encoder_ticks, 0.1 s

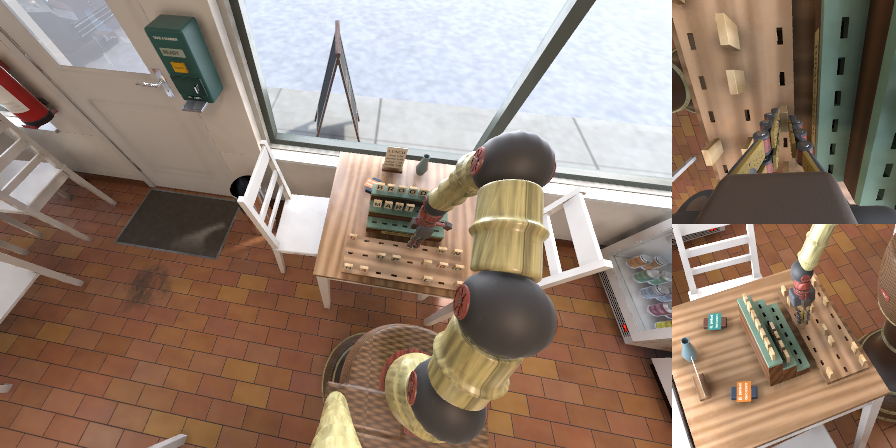R joints 4 31 34 93 1 22 -95, 559 -39 811, -1 0 -100, 100 0 -1, 11. Torso joints 281. Base. Camera 46 203 1757, 50 9 -86, 18 -98 0
2098,2401,2439,3104,2055,2299,966,11,281,0,0,2048

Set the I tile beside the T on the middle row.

2098,2372,2430,3119,2055,2322,966,0,282,0,0,2048
